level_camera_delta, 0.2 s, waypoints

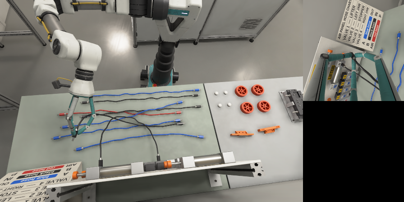R -247 632 123, -19 54 -82, 13 84 53, 8, tips 0 -12 196, 8 5 198, -7 6 198. Base. Camera 904, 6 93 37, 100 -6 0

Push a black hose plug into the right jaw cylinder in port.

R551470482491477501550t500524491i450477467m550477467 B500500500
